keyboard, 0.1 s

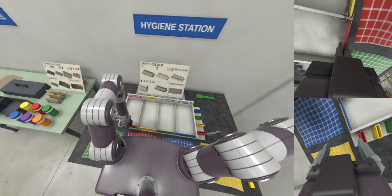R 435 739 149, -40 90 15, 36 0 93, 92. L -161 832 295, 0 100 -1, -16 -1 -99, 7. Base. Camera 873, 0 82 58, 100 0 0

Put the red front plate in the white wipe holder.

L> f3 x7
